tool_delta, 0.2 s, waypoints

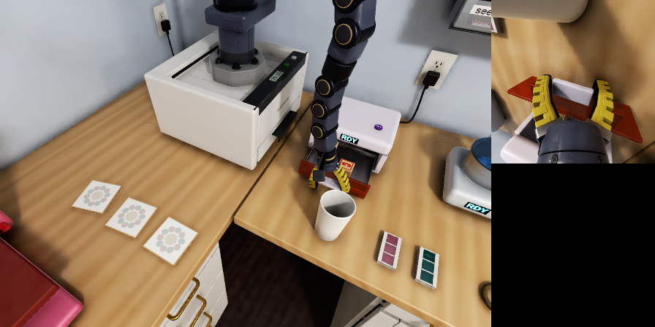R 223 568 448, 22 94 -25, -84 32 44, 59. Camera 605, 0 73 68, 100 0 0

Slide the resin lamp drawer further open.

R502499500499501500508
